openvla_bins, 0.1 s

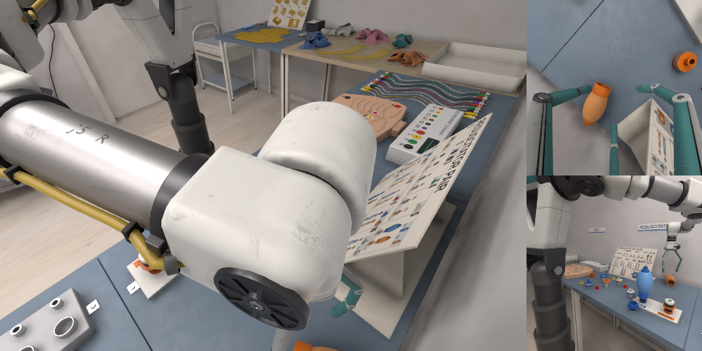R 54 210 375, 5 74 67, 45 -62 65, 98, tips 0 -56 200, 48 28 200, -48 27 200. Base. Camera 540, -6 -74 -67

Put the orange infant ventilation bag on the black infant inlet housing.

128 133 132 128 128 128 143 128 128 128 128 128 128 128 128 128 128 128 128
